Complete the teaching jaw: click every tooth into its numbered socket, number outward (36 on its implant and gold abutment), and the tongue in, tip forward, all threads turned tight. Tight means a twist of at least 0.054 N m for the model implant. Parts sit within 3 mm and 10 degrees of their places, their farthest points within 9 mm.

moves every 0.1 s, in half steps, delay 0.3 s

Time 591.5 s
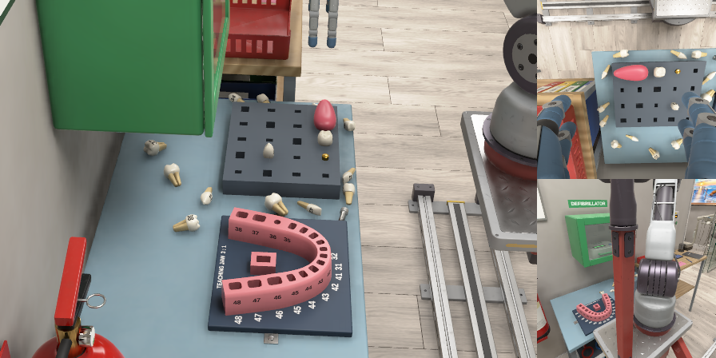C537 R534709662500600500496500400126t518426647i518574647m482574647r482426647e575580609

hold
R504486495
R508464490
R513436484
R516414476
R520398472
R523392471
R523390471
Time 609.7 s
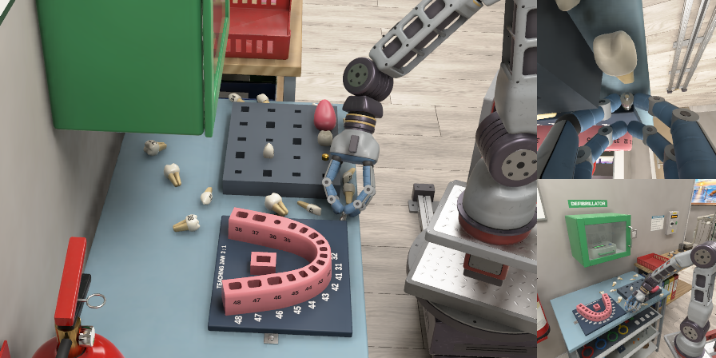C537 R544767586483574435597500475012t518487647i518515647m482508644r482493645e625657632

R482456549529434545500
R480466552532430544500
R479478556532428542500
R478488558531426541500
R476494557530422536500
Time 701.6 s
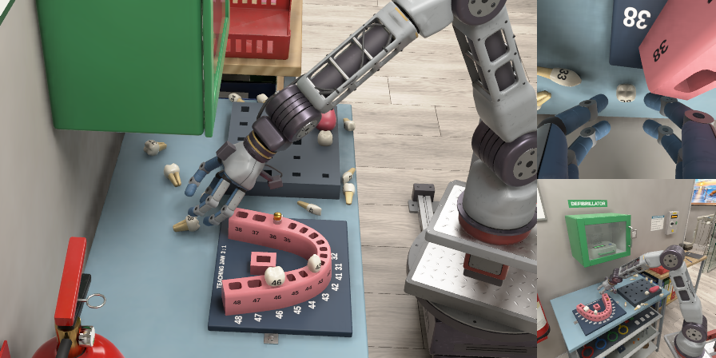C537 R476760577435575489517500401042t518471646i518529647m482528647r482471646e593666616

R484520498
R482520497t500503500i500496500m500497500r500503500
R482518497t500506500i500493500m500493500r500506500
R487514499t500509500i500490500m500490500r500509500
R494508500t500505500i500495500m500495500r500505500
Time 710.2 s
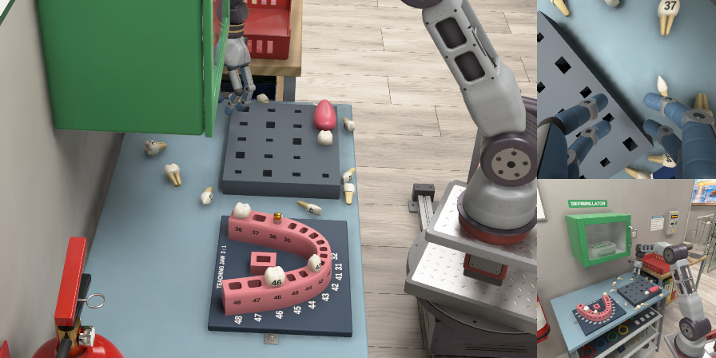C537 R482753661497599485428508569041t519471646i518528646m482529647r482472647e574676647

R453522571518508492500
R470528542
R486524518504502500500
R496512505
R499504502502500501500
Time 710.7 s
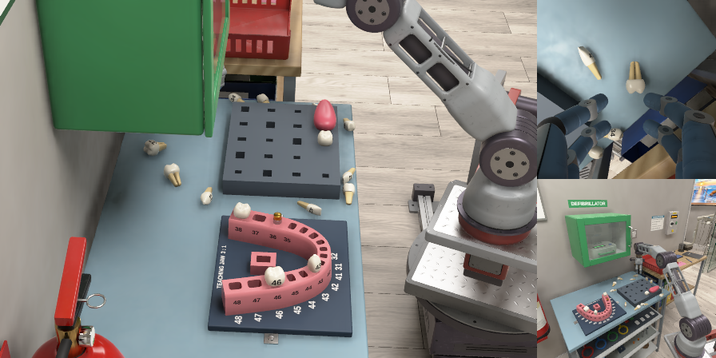C537 R469759682505600502434502576041t519471646i518528646m482529647r482472647e557692655

R500500500
hold
R498504499
R496514500500498500500
R494524500500496500500
R496528498
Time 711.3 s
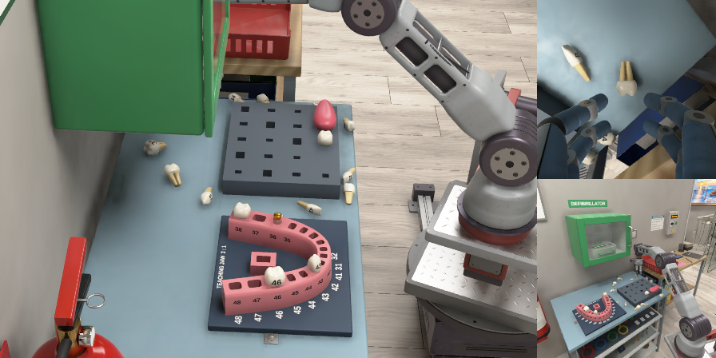C537 R469760683504600503435500576041t519471646i518528646m482529647r482472647e556693655

R500528500t500502500i500497500m500497500r500504500
R500526500t500506500i500494500m500493500r500507500
R500520500t500509500i500491500m500490500r500505500
R500510500t500509500i500495500m500495500r500505500
Rt500504500i500495500m500495500r500505500
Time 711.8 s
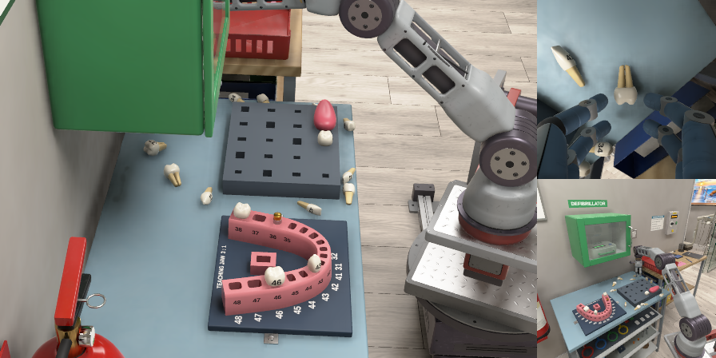C537 R468767683504600503433500575039t519472646i518527646m482527647r482474647e555694655

Rt500500499i500498499m500498499r500502499
Rt500501499i500495498m500496498r500503498
Rt500503500i500494499m500495499r500503499
Rt500504499i500496499
R501490498m500498500
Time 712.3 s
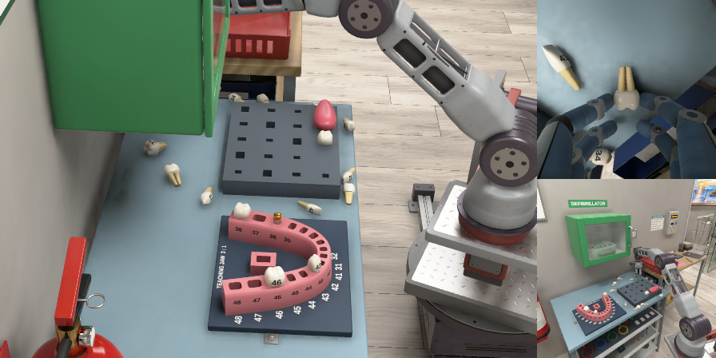C537 R468769683504600503433500575027t519479646i518521646m482519646r482481646e555694655

R501470492499502502500i500496499
R506456470494512504500
R512458434484528508500
R518460404476540512500
R525456389469546511500
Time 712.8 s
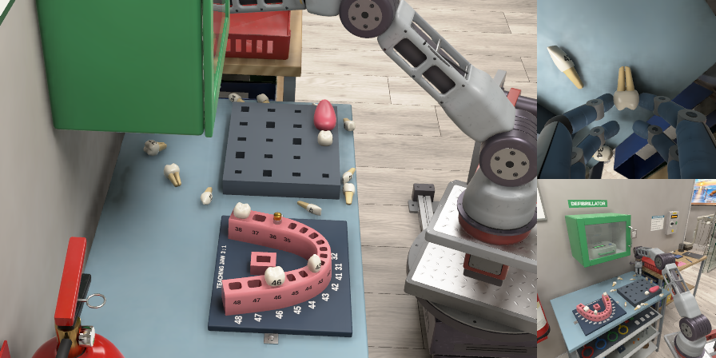C537 R468764682503600502435500576026t519479646i518521646m482515645r482483646e557692654

R530454387464548509500
R540452389460548503500
R554450397456544497500
R570452405452538491500
R578456411452532486500
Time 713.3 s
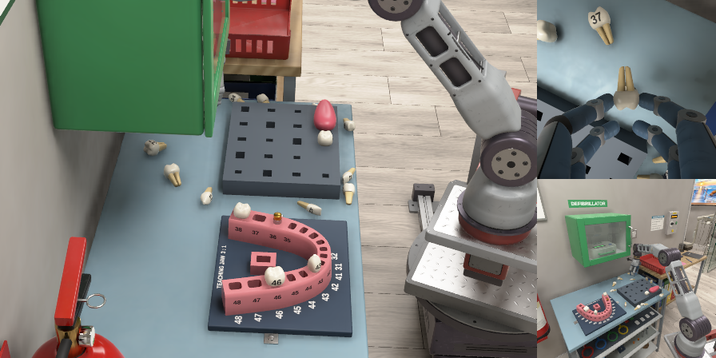C537 R474753654491597478467518593026t519479646i518521646m482515645r482483646e573677646

R582464413456528482500
R580472407458524480500
R572478400463522480500
R561482391467522480500
R548486384468520478500
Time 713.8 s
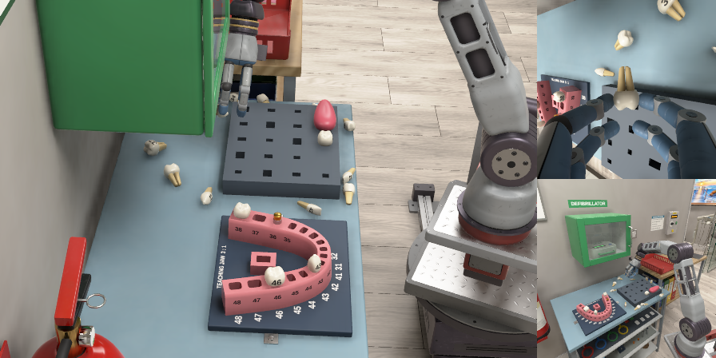C537 R494741628489582444502556583026t519479646i518521647m482515645r482483646e591665642

R537488381469520476500
R527490379470522474500
R517492377470522472500
R507494375469520470500
R496498375467520465500
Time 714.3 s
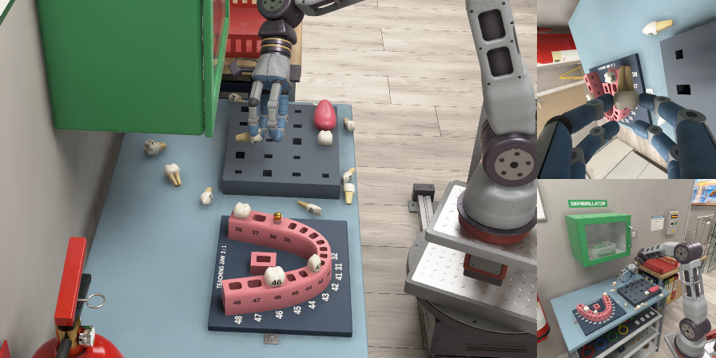C537 R507736597491565425530574560026t519479646i518521647m482515645r482483646e602661635

R486500377467520460500
R477504378469516455500
R468508378474514448500
R459514379481510440500
R455518379490508435500
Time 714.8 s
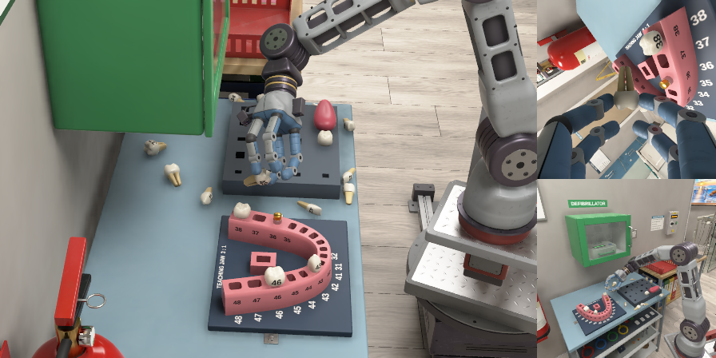C537 R508735564493545411564571530026t519479646i518521647m482515645r482483646e594664627

R455524384500504433500
R460526392509500437500
R467526413513500447500
R478520439512500462500
R487512464507500477500
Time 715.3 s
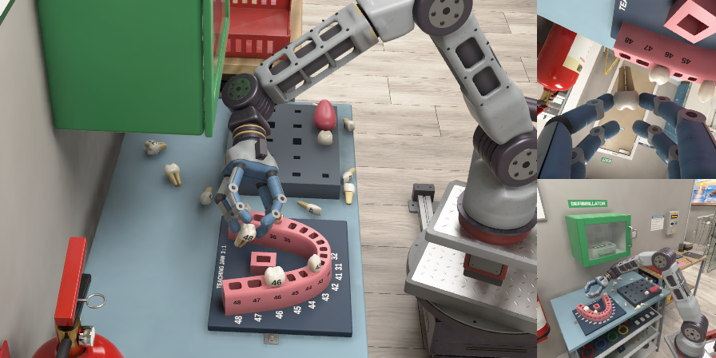C537 R498739532510537408594526520026t519479646i518521647m482515645r482483646e572678613

R494506484
hold
hold
R499504502501502498500
R498510504503502497500
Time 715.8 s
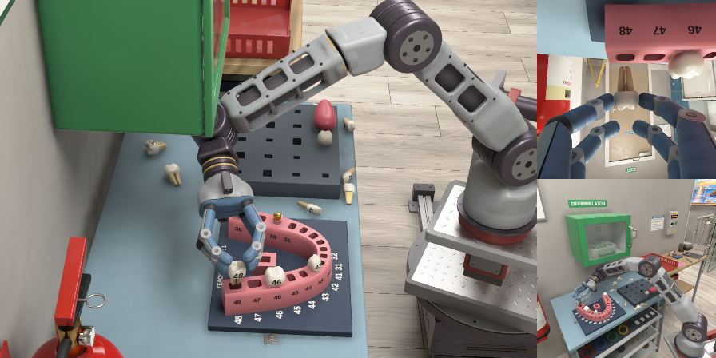C537 R494743520520541411598500522026t519479646i518521647m482515645r482483646e565685607

R498514504
R499516502
R498514506
R498508510
R496504514
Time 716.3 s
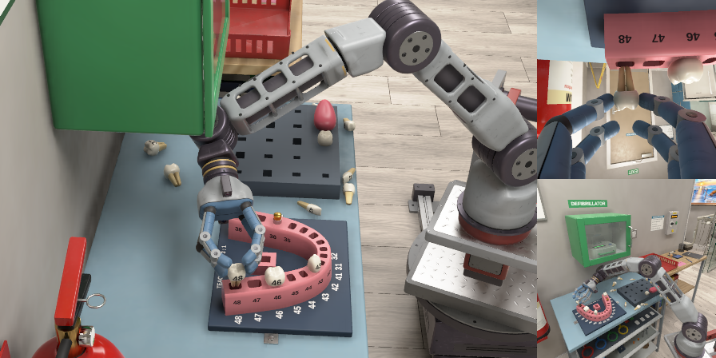C537 R494745521520542411598499521026t519479646i518521647m482515645r482483646e565686607

R497504512
R499510508
R499514502
hold
R501504498
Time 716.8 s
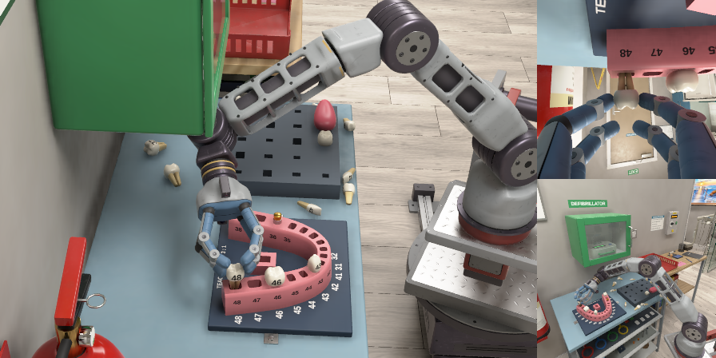C537 R493747523520542411598499521026t519479646i518521647m482515645r482483646e564686608

hold
R500500500
Rt500505499i500490497m500496498r500505498
R500504500t500516494i500475489m500481491r500520491
R501510498t500528487i500461478m500467480r500534480
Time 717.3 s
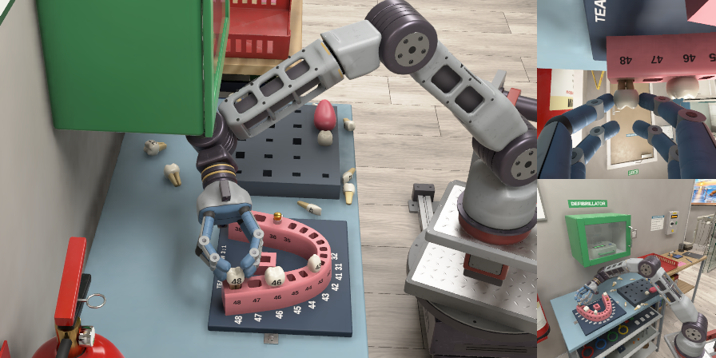C537 R493749523520542411598499521026t519479646i518521647m482515645r482483646e564687608

R501514498t500534481i500455470m500465475r500535475
R501514498m500470479r500530479
R501514498t499534481i500454470m500469479r500531479
R500514500
R500518500
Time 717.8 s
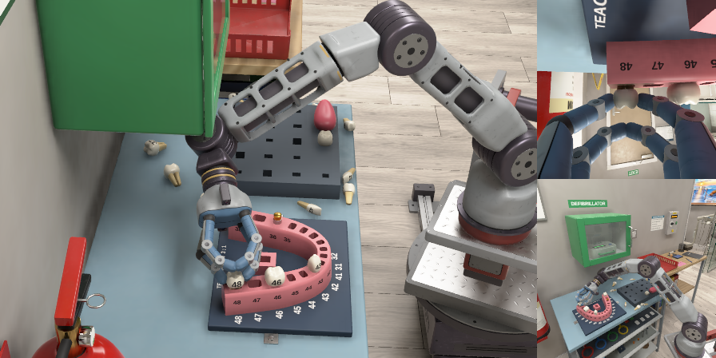C537 R494751523520542411598499521021t519481646i518519645m482504640r482495641e563687607

R500522500503498499500
R500526500
R500528500
hold
hold
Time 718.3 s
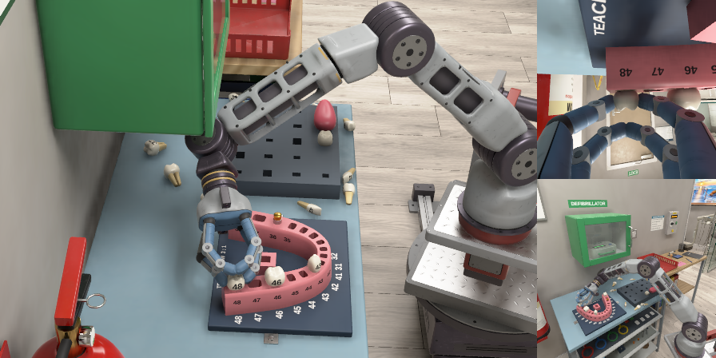C537 R494752523520542411598498521021t517482645i518519645m482504641r482494641e563688607

R501514498t501526487i500463480m500476484r500525484
R501502498t501509497i500486496m500491496r500509496
R500498500500500500500t500499500i500500501m500500501r500500501
R500496500m500501500r500499500
Ri500500499
Rt500500499i500500499m500500499r500500499
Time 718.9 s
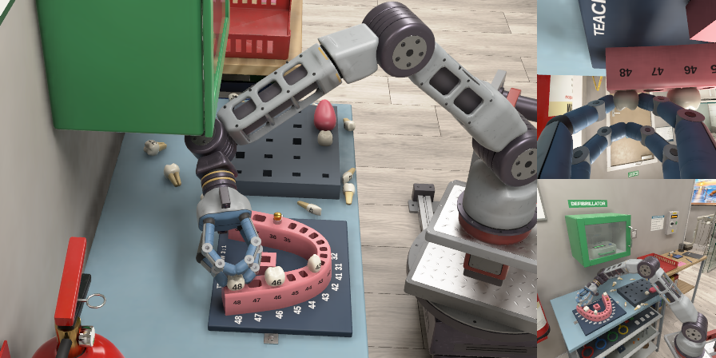C537 R494752523520542412598498521023t518481646i518519646m482505642r482494642e563688607

Rt500498499i500502499m500502499r500498499
Rt500494500i500506500m500509502r500491502
Rt501493501i500507500m500515503r500486503
R500488500t501496501i500504501m500515504r500486504
R500468500t501499501i500500501m500511503r500490503
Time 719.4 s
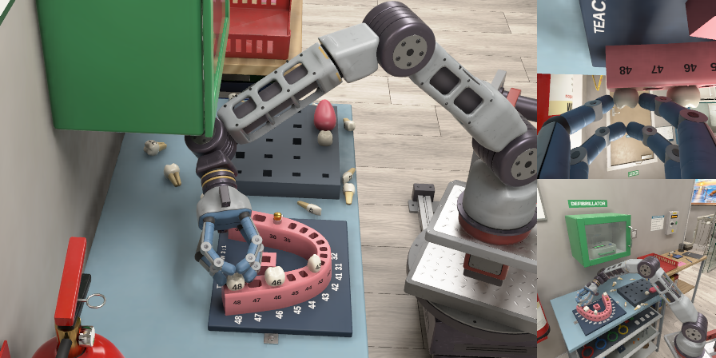C537 R494751523520542411598498521030t517477645i518523646m482509642r482490642e563688607

R490458513496502498500t500498501i500502501m500510502r500492502
R473470543488506493500t500497500i500503500m500508501r500493501
R456486575480510492500r500494500
R446494594474510496500m500504500
R445494607472508506500m500502500
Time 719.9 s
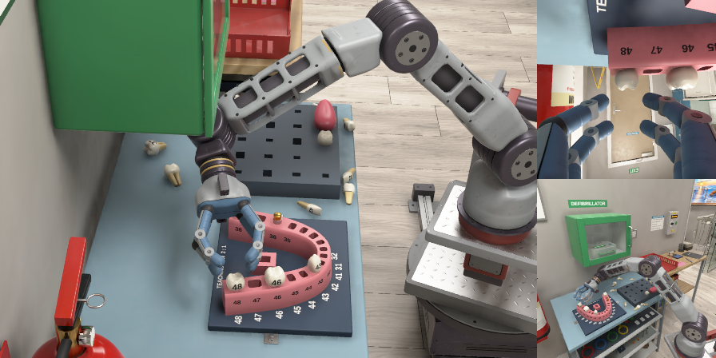C537 R491744526519538410598497519041t518471647i518528647m482527646r482473647e563686610

R451498612474506520500i500501500
R463498615477504529500
R478500616482502532500
R488502616491502527500
R499502617497500518500
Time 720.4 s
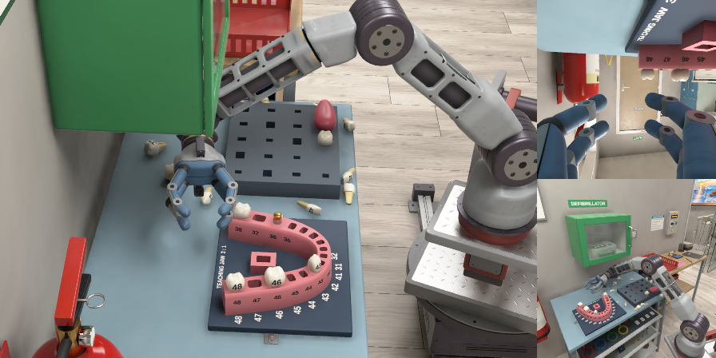C537 R478742554510517402599511512045t518470646i518530647m482530646r482470646e556691624

R501508617503498514500
R495516615508496516500
R484522610514492519500
R471528605522488520500
R462528597530486517500
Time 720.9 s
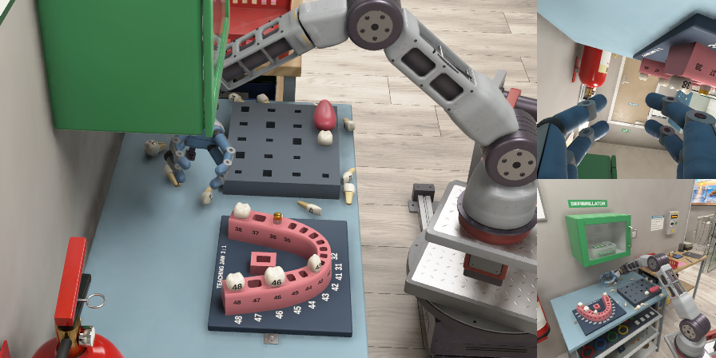C537 R476744586507517402595530512045t518470646i518530647m482530646r482469646e555691640

R457526584536486508500
R457522571536488502500
R461518557533490499500
R467514549529494497500
R471512538524496495500
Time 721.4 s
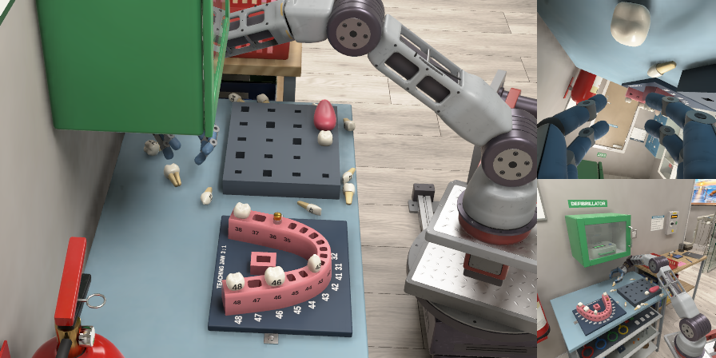C537 R466752611516544411588534533045t518470646i518530647m482530646r482469646e547704649

R480514526517496496500
R488522512510496498500
R495520507
R499512502
hold
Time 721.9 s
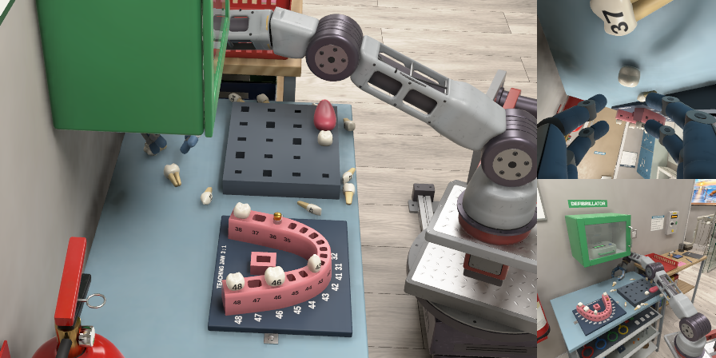C537 R460757620521559422587524543045t518470646i518530647m482530646r482469646e539718651

hold
hold
R500508494500498500500
R501518487500496500500
R502524484500496500500
R505522483t500501500i500498500m500498500r500501500
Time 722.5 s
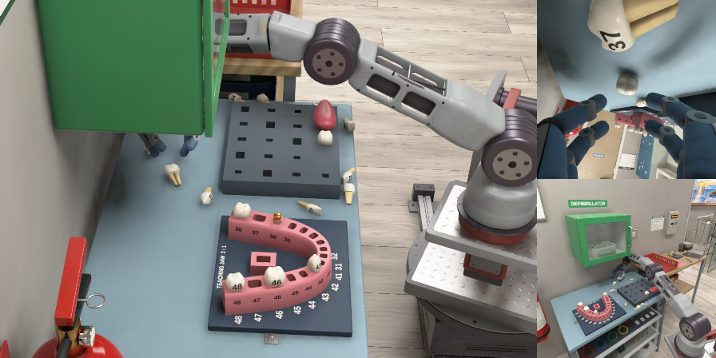C537 R459759620522560423587524543045t518470646i518530647m482530646r482469646e538719651

R505520483t500505500i500495500m500495500r500505500
R504518486t500508500i500491500m500492500r500508500
R501512492t500510500i500495500m500495500r500510500
Rt500504500i500495500m500495500r500505500
Rt500504500i500495500m500495500r500504500
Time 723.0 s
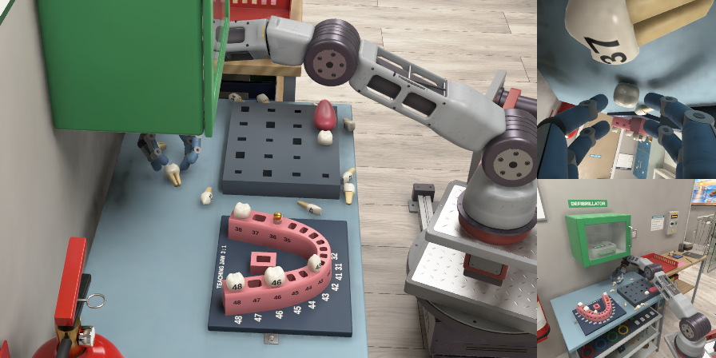C537 R461765616523559423586524545036t518474646i518526647m482526647r482473646e539718648

Rt500502499i500495499m500496499r500502499
Rr500502499
Rt500504499i500494498m500497499r500503499
R502496501
R507478505
R514458512
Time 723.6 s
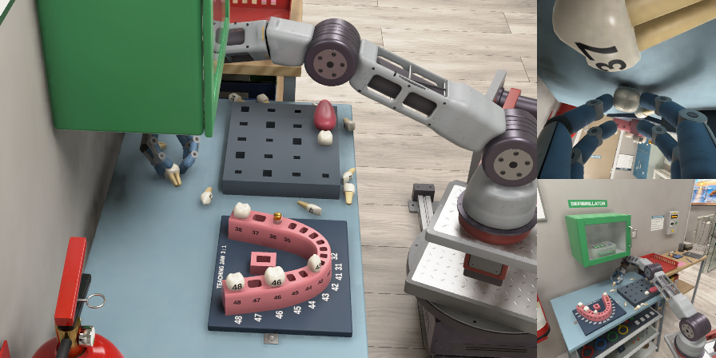C537 R461765615523560423586524545028t518478646i518522647m482519646r482481646e539718648

R536444528502498501500
R558438543504496506500
R577440554510486517500
R588454558518472529500
R590472559527458539500
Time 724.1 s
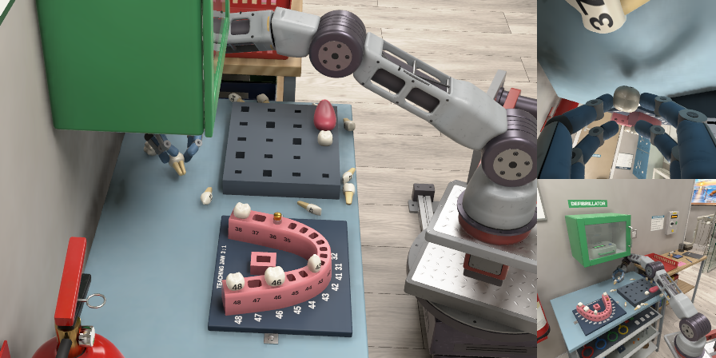C537 R466756620523560424585525546028t518479647i518522647m482518645r482482645e546706650

R587486558533450546500
R581496555535442545500
R575500553536438539500
R570504551536434532500
R566502549538434529500
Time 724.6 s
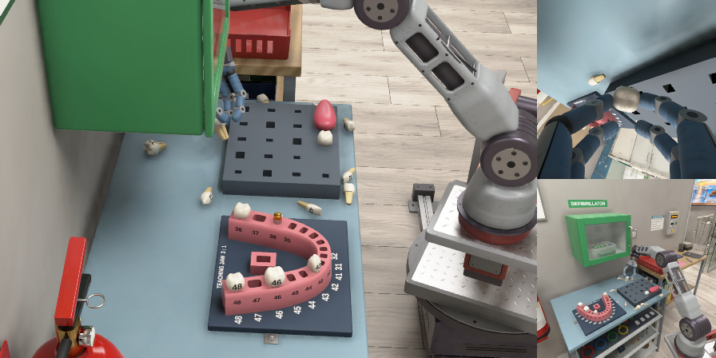C537 R489748636521581446555536575028t518479647i518522647m482518645r482482645e569680648

R556500543536436522500
R544502534531442513500
R528514522521462507500
R513520510511480505500
R503516503
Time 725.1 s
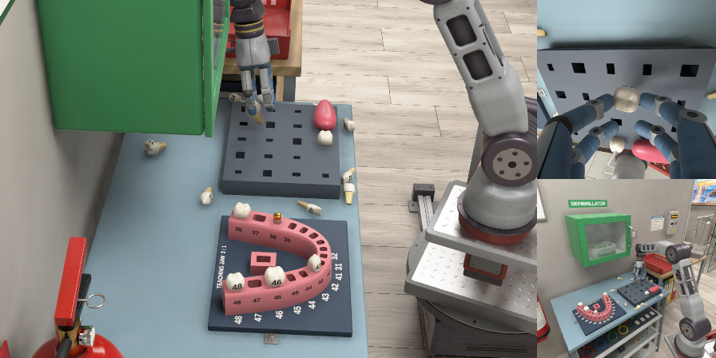C537 R506749650517598486494515599028t518479647i518522647m482518645r482482645e587667641

hold
hold
hold
R500506500
R502512501
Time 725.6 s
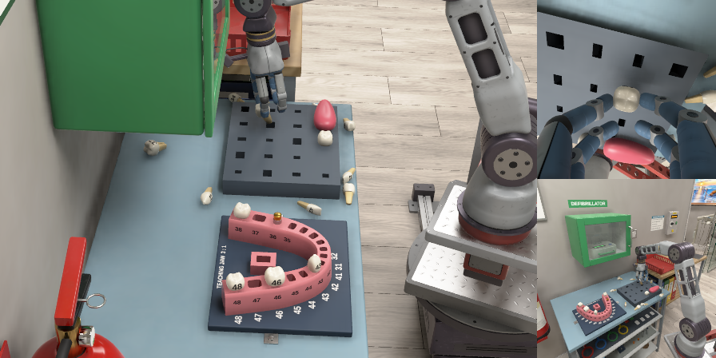C537 R509752653515599495480508598028t518479647i518522647m482518645r482482645e589666640

R502516501
R504516502
R508510501
R512504503
R516500504
R520502504
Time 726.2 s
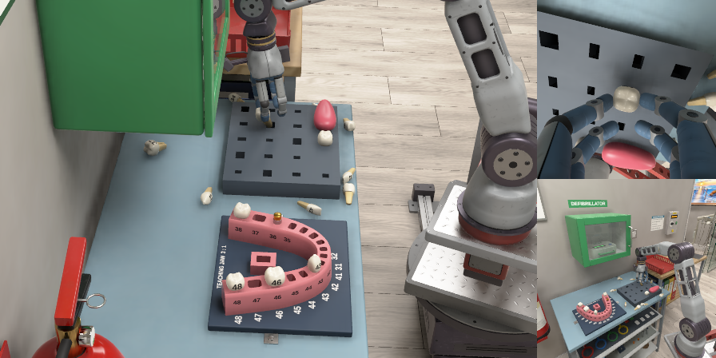C537 R509756653515599495480508598028t518479647i518522647m482518645r482482645e589666640

R518504503
R514510504t500503499i500496499
R506516502t500501500i500499500
R498518499t500499500i500501500
R496514498501498498500m500501500r500499500
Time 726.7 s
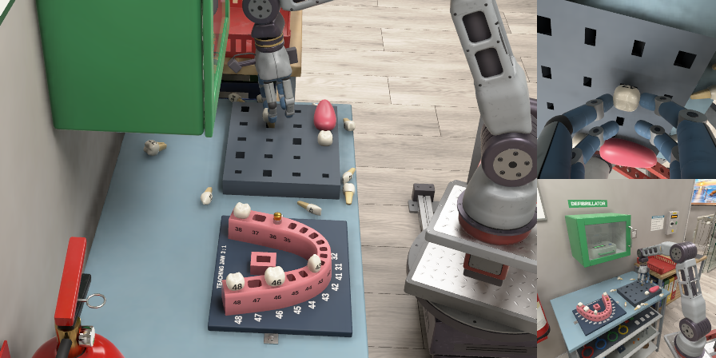C537 R514756654515599495480508598028t518479647i518522647m482518645r482482645e593665640

R496504498502498496500t500499500i500501500m500502500r500498500
R498500499t500499500i500501500
Rt500497500i500503500m500504500r500496500
Rt500493500i500506500m500508501r500492501
Ri500506500m500509501r500491501
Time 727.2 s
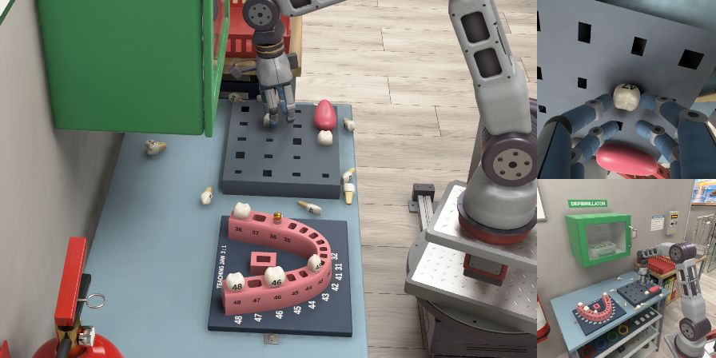C537 R513759654517599496479507598030t518477647i518524647m482519645r482481645e591666640

Rm500508501
R500490500r500495501
R500470500r500497500
R503460503504492502500t500501500i500499500m500501500r500499500
R509466510510474506500m500499500
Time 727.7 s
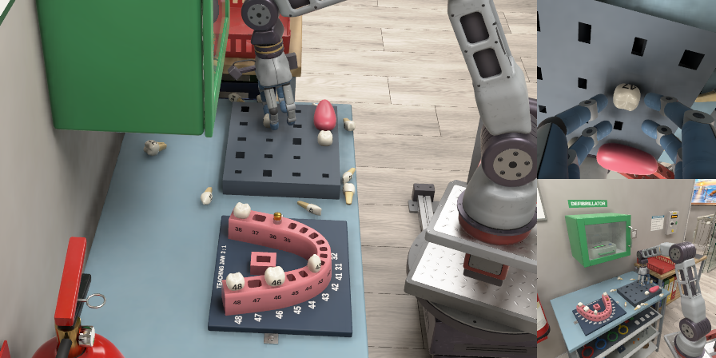C537 R514759654517598496479507598043t518470647i518530647m482528646r482472646e591666640

R514474514518454510500
R520476515527434509500
R519476512533422505500
R512476503538418496500
R501484492540420486500
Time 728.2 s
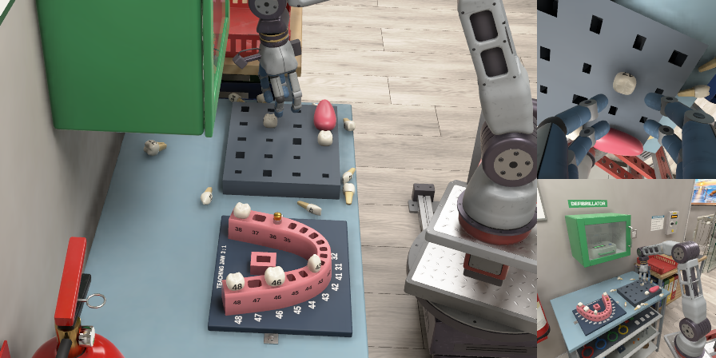C537 R515751657511599509456497590042t518471647i518529647m482529647r482470647e600662637

R489496485542426476500m500501500
R476506484542434468500
R462506486535444463500
R460506492525458467500
R473516497515476480500
